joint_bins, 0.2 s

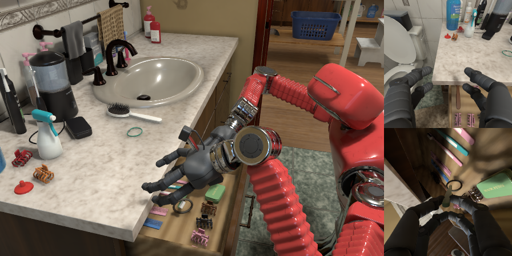R joints 129 29 -88 118 67 -41 -112, 595 115 754, 39 76 -53, -62 -21 -76, 6, tips 18 -12 147, 18 10 146, -18 5 145, -18 -4 145. L joints 118 74 -40 114 -106 88 -56, 629 420 937, 85 0 -53, 0 -100 0, 62, tips 18 39 147, 18 -39 147, -18 -39 147, -18 39 147. Torso joints 50. Camera 413 917 1392, 23 -82 -52, -96 -27 -1

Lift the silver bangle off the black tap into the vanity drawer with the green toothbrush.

127 124 127 126 125 127 129 0 128 128 128 128 128 128 128 128 128 128 128 128 128 128 128 128 128 128 128 127 128 128 128 128 128 128 128 128 128 128 128 128 128
